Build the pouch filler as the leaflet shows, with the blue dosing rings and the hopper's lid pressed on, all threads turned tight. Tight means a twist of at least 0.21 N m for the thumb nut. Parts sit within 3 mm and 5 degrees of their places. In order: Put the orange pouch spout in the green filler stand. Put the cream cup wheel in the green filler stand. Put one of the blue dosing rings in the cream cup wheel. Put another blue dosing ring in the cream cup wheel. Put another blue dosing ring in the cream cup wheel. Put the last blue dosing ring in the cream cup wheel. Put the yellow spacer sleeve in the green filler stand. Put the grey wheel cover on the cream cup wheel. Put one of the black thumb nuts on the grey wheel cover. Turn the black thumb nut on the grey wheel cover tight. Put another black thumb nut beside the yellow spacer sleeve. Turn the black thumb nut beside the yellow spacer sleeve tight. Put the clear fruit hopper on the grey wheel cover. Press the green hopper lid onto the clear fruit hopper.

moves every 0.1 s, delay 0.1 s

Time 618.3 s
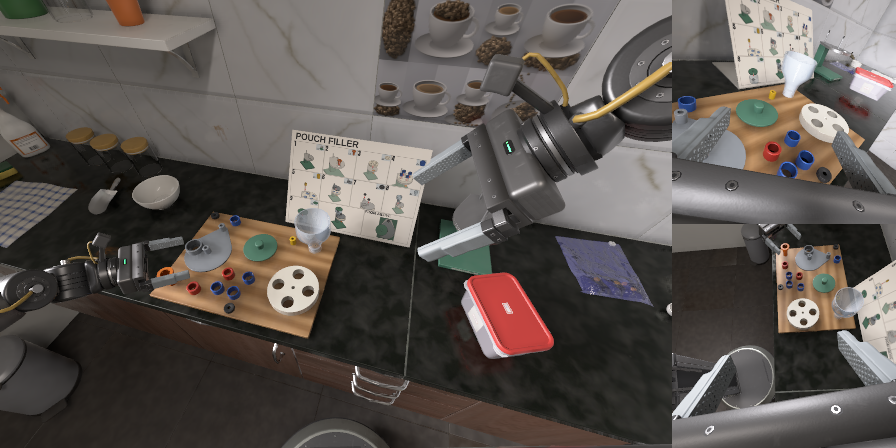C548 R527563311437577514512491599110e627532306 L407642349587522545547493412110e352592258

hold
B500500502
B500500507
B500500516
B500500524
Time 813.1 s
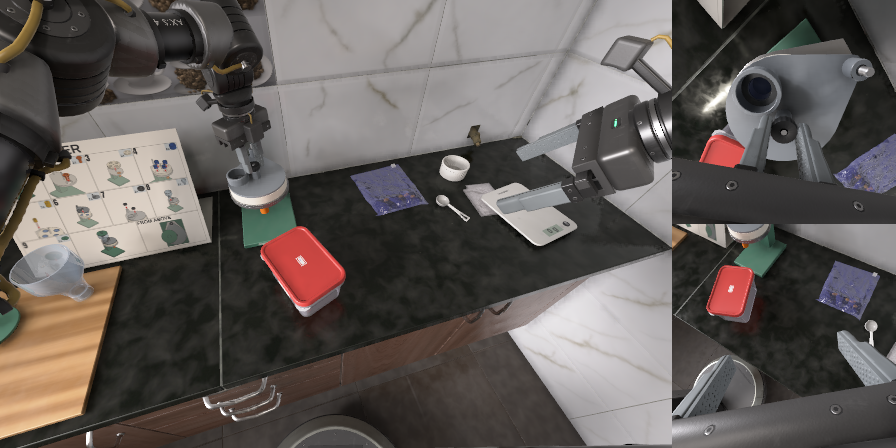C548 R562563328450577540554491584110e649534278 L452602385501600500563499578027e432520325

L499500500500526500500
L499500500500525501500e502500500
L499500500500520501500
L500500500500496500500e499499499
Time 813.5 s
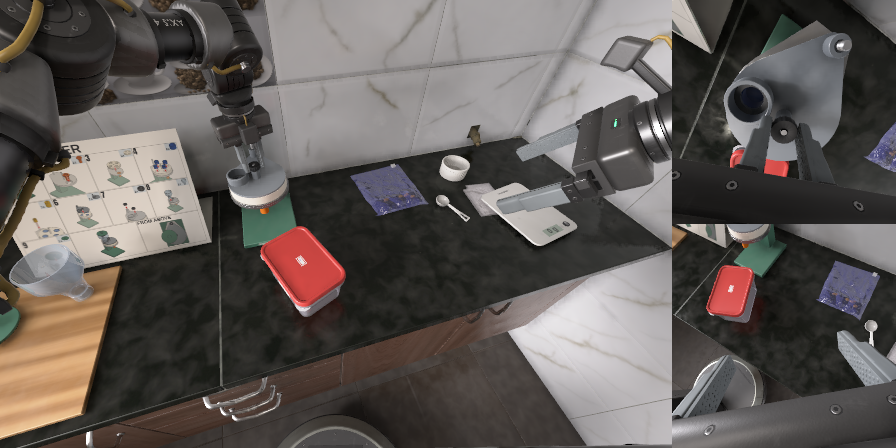C548 R562563328450577540554491584110e649534278 L451602385501600500585499553027e432520325

hold
hold
hold
hold
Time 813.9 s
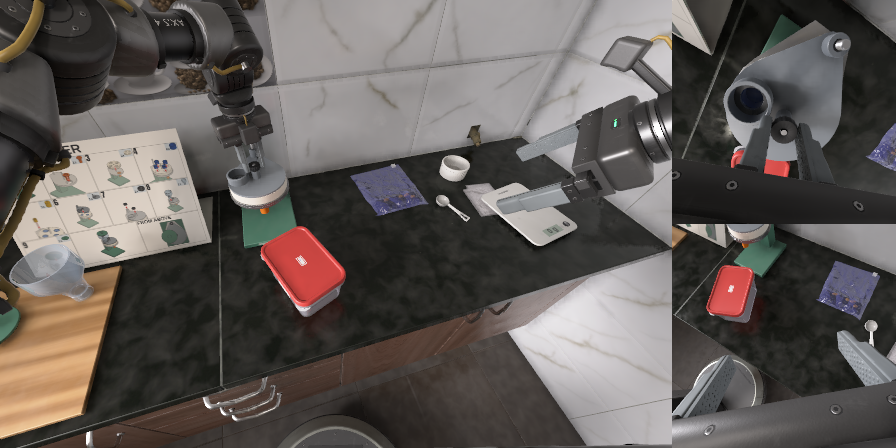C548 R562563328450577540554491584110e649534278 L452602385501600500583499556027e432520325

L499500500500504500500
L499500500500509500500e499503501
L499500500500509500500
hold
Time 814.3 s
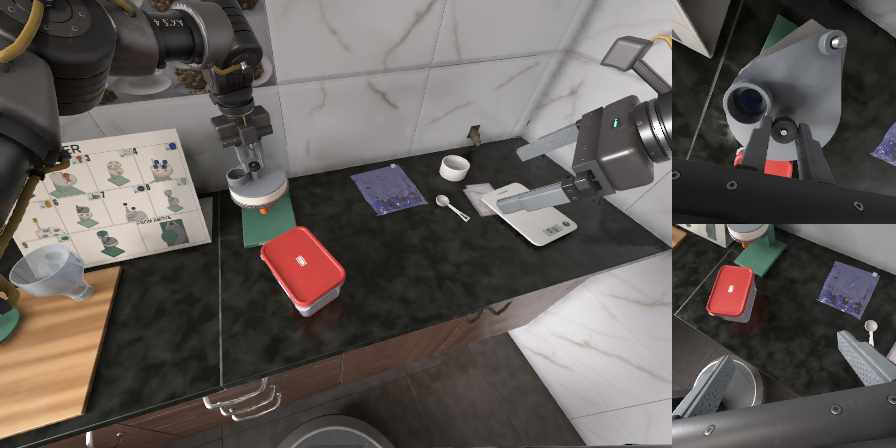C548 R562563328450577540554491584110e649534278 L451602385501600500586499550027e432520325

hold
hold
L500500500500501500510
hold
hold
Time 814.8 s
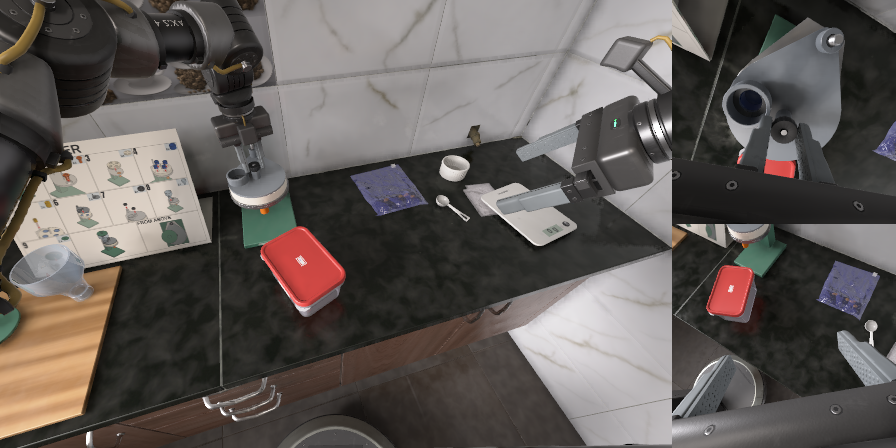C548 R562563328450577540554491584110e649534278 L451602385501600500587499549029e432521325

hold
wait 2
L499487500
L497476498500499500505
L483470491500495500500
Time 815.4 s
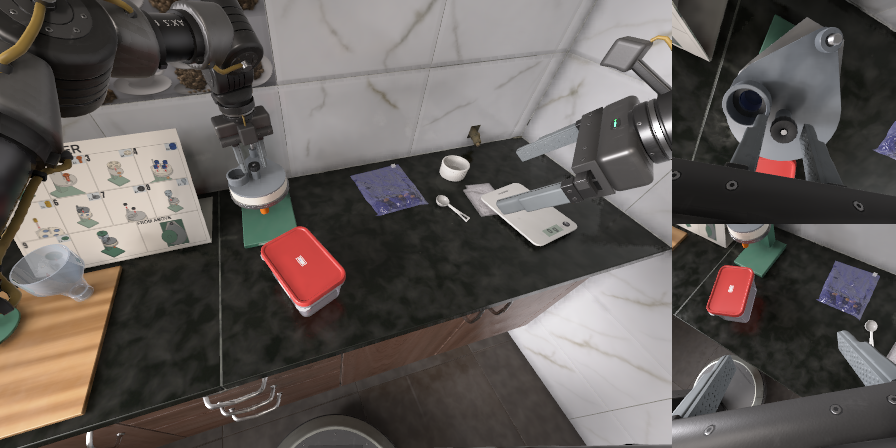C548 R562563328450577540554491584110e649534278 L452601385501600500588499548037e432520325

L468477481500491500500
L454487475500487500500
L449499472500486500500
L449509472499485500500
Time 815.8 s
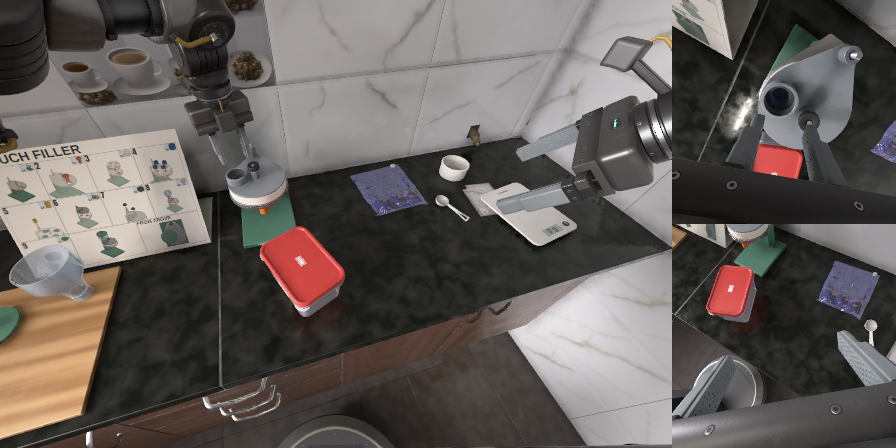C548 R562563328450577540554491584110e648534278 L441592380501600501582499557042e420513320

L451515473499485500500
L453518474499485500500
L454521474500485500500
L454525475500485500500
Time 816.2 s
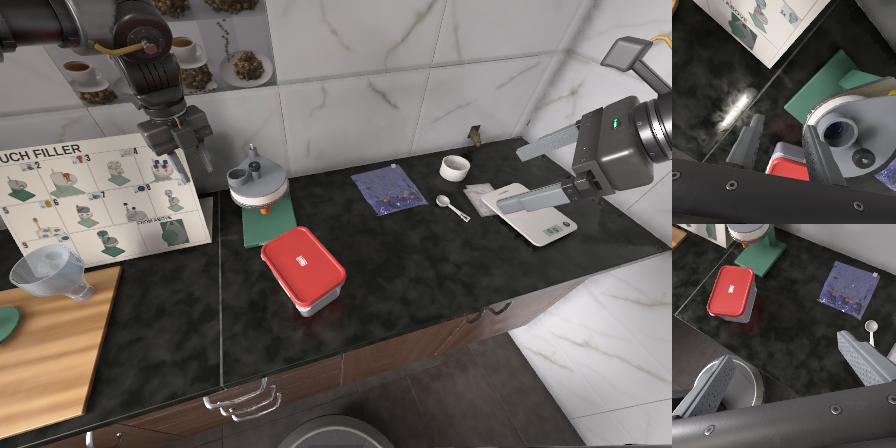C548 R562563328450577540553491584110e649534278 L423596369501600500570499572042e398514314

L457528476500486500500e459515481
L465528481499489500500
L476525486500492500500
L488516493
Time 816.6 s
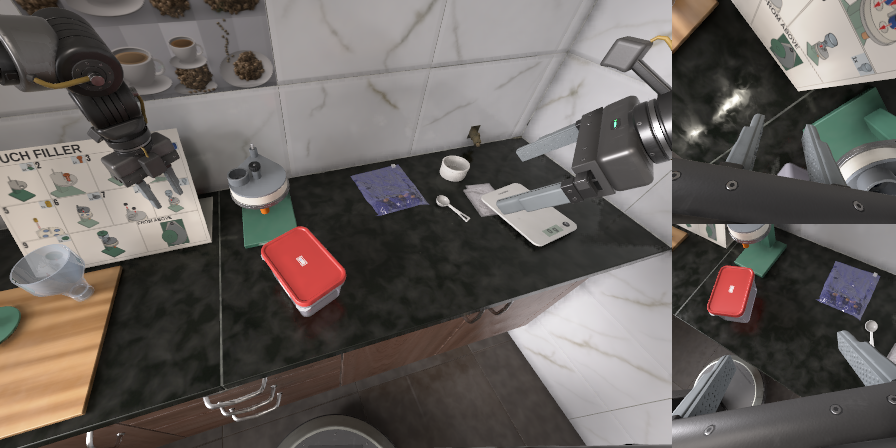C548 R563563328450577540553491584110e649534278 L407607361501600500555499583042e382520307

L496507497500498500500
hold
hold
hold
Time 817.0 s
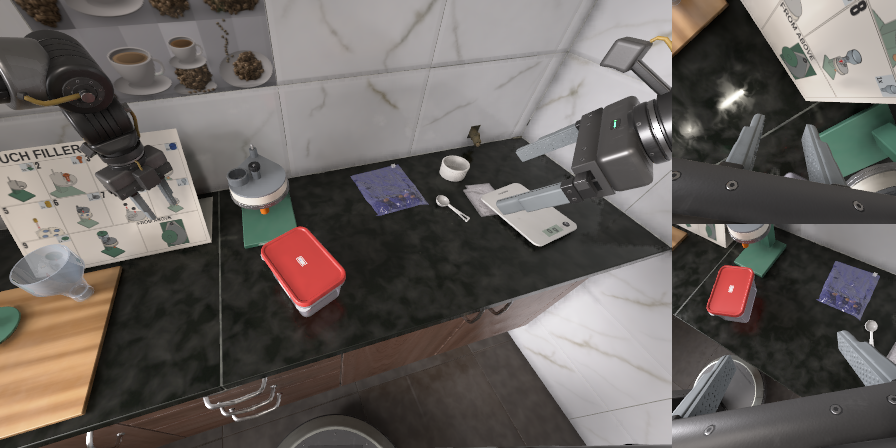C548 R562563328450577540554491584110e649534278 L404611359501600500552499585042e378523305

hold
B500500504
B500500514
B500500530
R498500500 L498500499 B500500545
